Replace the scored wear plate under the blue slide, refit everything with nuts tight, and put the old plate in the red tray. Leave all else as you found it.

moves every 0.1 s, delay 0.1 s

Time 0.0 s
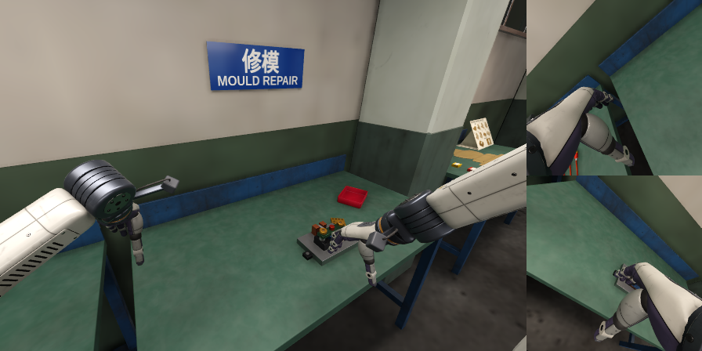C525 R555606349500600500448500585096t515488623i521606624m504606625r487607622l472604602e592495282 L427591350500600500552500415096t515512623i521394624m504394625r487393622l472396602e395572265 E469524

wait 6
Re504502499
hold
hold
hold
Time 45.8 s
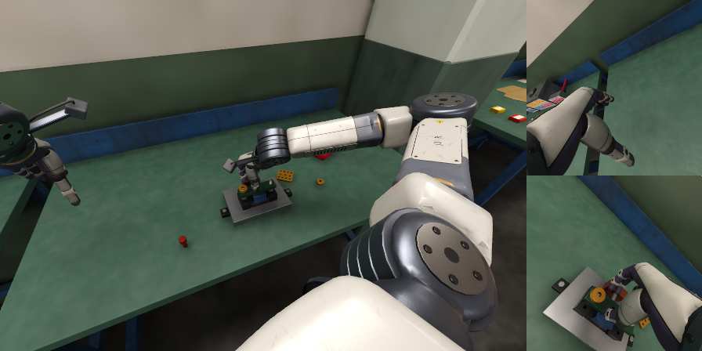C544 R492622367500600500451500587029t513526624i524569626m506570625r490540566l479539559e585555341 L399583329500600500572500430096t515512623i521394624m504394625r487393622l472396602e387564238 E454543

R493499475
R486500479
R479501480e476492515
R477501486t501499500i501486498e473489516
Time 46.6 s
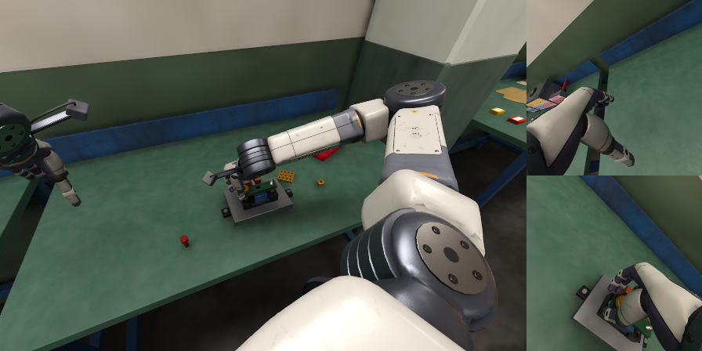C544 R482622361500600500451500587029t515524624i524567625m506569625r490540566l479539559e575552349 L399584329500600500572500430096t515512623i521394624m504394625r487393622l472396602e389565239 E454543

R506500525
R513500521
R520499517t496503500m500502500
R524500511t490506499m500501500
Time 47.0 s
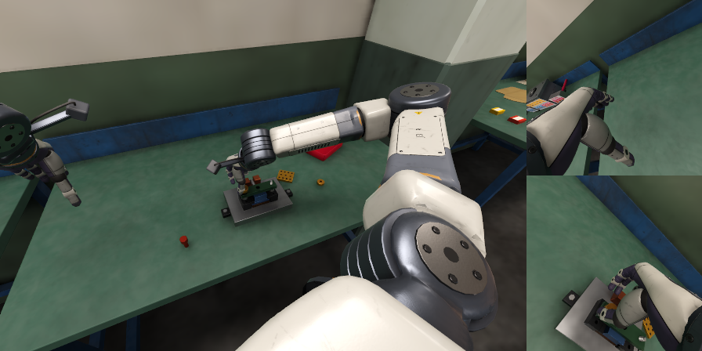C544 R483622368500600499450500587036t524519625i524569625m506569625r490540566l479539559e577553348 L399584329500600500572500430096t515512623i521394624m504394625r487393622l472396602e388564239 E454543

R527501505t487509499
R521501497t487515498
R512501485t495508499
R502499477t499501500
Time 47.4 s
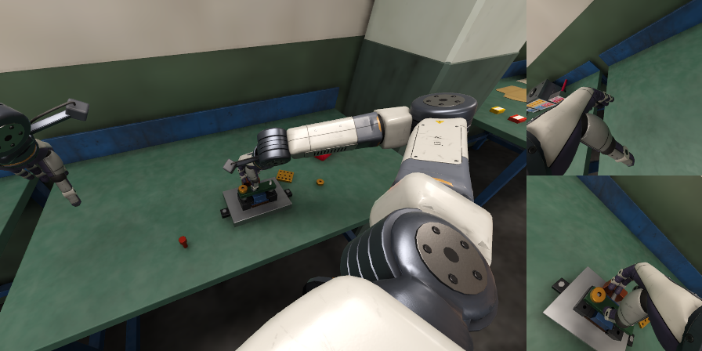C544 R492622367500600500451500587029t514525624i524569625m506570625r490540566l479539559e585555341 L399584329500600500572500430096t515512623i521394624m504394625r487393622l472396602e387564238 E454543

R494499475t501498501
R486500479
R479501480t502498500
R477501486t501499500i500486499
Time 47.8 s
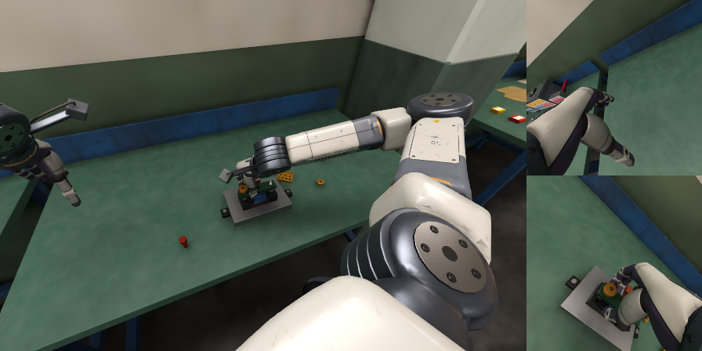C544 R490622360500600501452499588038t514524624i524581626m505573626r490540566l479539559e584555342 L399584329500600500572500430096t515512623i521394624m504394625r487393622l472396602e388564238 E454543

R476501492i499486499m501493499e474492514
R481501503i500495500m501488498e479491511
R488500516i500501500m501491498
R498500523m500498499
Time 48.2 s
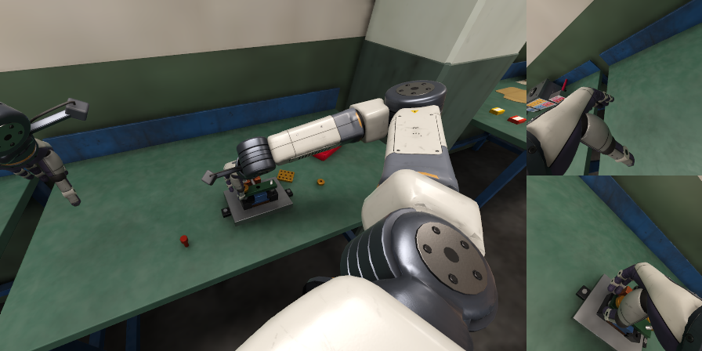C544 R482622360500600500451500587030t515523624i524566625m506569625r490540566l479539559e575553349 L399584329500600500572500430096t515512623i521394624m504394625r487393622l472396602e389565239 E454543

R506501525i500503500m500501500
R513499521
R520499517
R524500511t490507499m500501500
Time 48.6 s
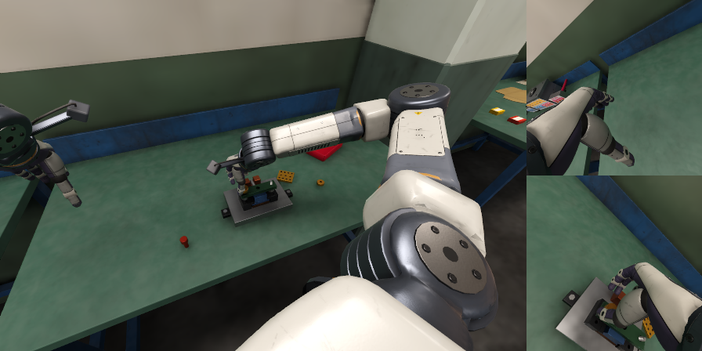C544 R484622368500600499450501587037t527518625i524570625m506569625r490540566l479539559e577553348 L399584329500600500572500430096t515512623i521394624m504394625r487393622l472396602e389565239 E454543

R527501505t485510499
R521501497t485516498
R512501485t495508498
R501499477t500501500
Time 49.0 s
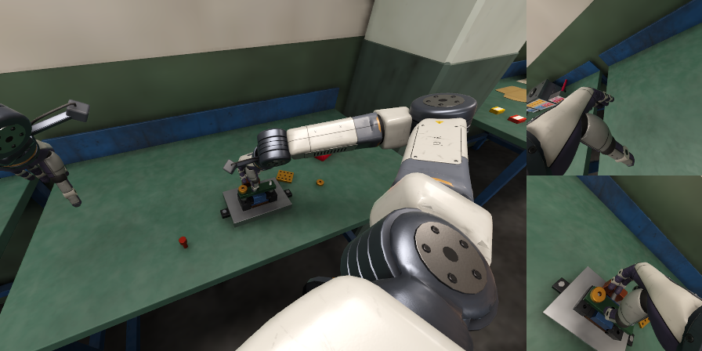C544 R492623367500600500451500587029t513526624i524570625m506570625r490540566l479539559e585555341 L399584329500600500572500430096t515512623i521394624m504394625r487393622l472396602e387565238 E454543

R494498475t503497500
R487500479t503497501
R480501481i501491499
R477501486i500485499
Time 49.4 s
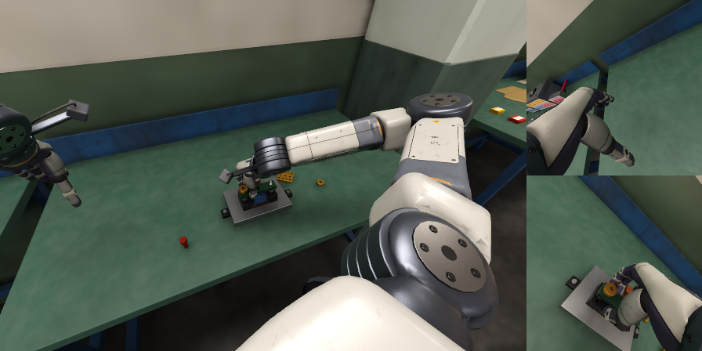C544 R490622360500600501452499588038t514524624i524581626m505572625r490540566l479539559e584555342 L399584329500600500572500430096t515512623i521394624m504394625r487393622l472396602e388565237 E454543

R475501491i499485498e473491515
R481501503i499494499m501488499
R488500516i500501500m501491499
R498500523i500504501m500498500
